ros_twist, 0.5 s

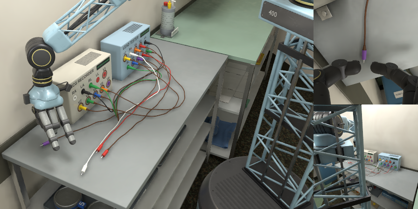R 935 -248 62, 10 9 -99, -23 97 6, 16, tips 0 -21 157, 30 119 162, 0 19 160, -30 125 157. Base. Camera 1052 678 790, -42 -70 -57, -87 49 4

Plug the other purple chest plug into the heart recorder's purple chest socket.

twist: {linear: {x: -0.003, y: 0.001, z: -0.073}, angular: {x: 0.00, y: 0.00, z: 0.00}}
gripper: {position: 0.016}
thumb: {thumb_x: 0.000, thumb_y: 0.000, thumb_z: 0.000}
index: {index_x: 0.000, index_y: 0.000, index_z: 0.000}
middle: {middle_x: 0.000, middle_y: 0.000, middle_z: 0.000}
ring: {ring_x: 0.000, ring_y: 0.000, ring_z: 0.000}
cmd_vel: {linear: {x: 0.000, y: 0.000}, angular: {z: 0.000}}
